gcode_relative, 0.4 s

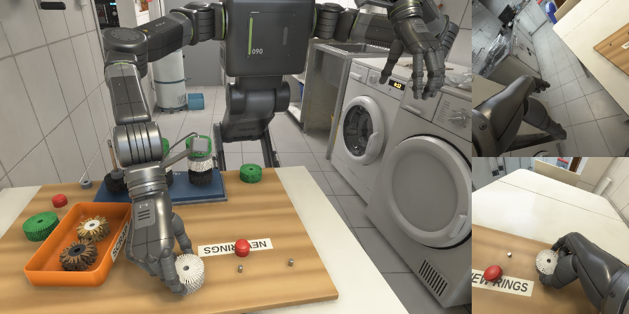R 699 -323 37, 7 33 -94, 97 -23 0, 32, tips 15 14 124, 15 79 125, 6 44 67, -10 40 59, -21 39 54. L 481 184 259, 0 0 -100, -100 0 0, 96, tips 15 12 123, 21 -106 124, 4 -106 125, -13 -107 122, -28 -104 102. Base. Camera 1007 -305 421, -85 18 -49, 20 98 1

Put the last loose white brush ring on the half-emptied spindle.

T1 G91 G1 X-9.6 Y-5.2 Z29.4 A0.0 B0.0 C0.0 S17.7
T1 M100 (middle) 0.0 0.0 -3.8
T1 M100 (ring) 0.1 0.4 -1.3
T1 M100 (little) -0.4 1.0 -1.2
